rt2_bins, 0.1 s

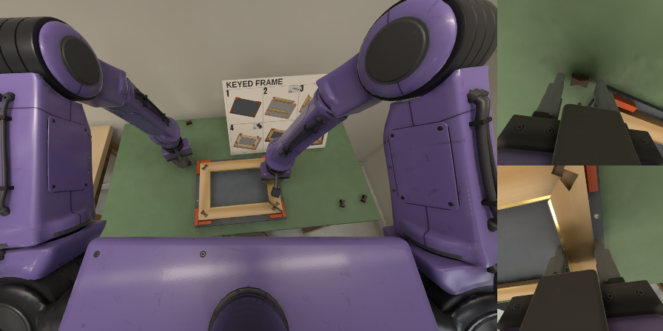R 362 -88 57, 0 0 -100, 9 -100 0, 41. L 457 262 32, 0 0 -100, 35 -94 0, 46. Base. Head 0 64. Camera 112 0 708, 44 0 -90, 0 -100 0

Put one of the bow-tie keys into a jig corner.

0 128 127 126 128 128 128 170 128 128 126 128 128 128 129 128 128 128 128 128
